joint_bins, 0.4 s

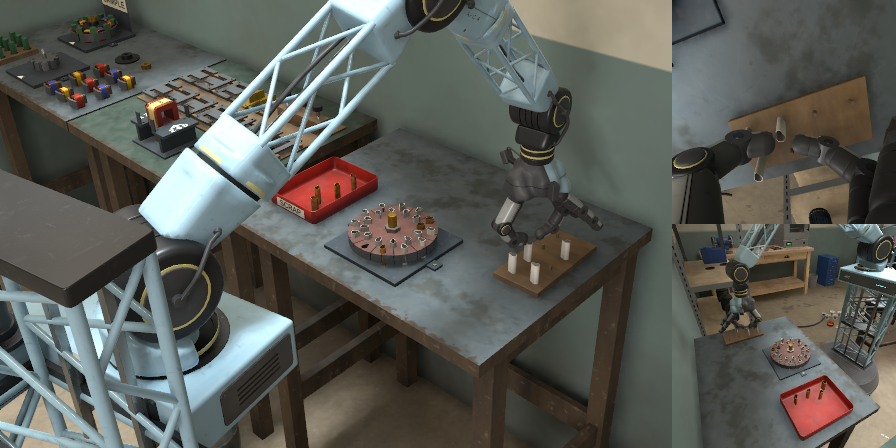R joints 21 52 10 87 -12 42 27, 793 -185 879, 0 0 -100, 84 -54 0, 17, tips 0 -22 158, 30 121 160, 0 19 160, -30 125 157. Torso joints 559. Camera -485 -715 1814, 66 52 -54, 58 -81 -7

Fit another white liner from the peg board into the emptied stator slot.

128 130 128 128 128 127 128 8 128 130 128 128 128 128 128 123 128 128 128 128 128
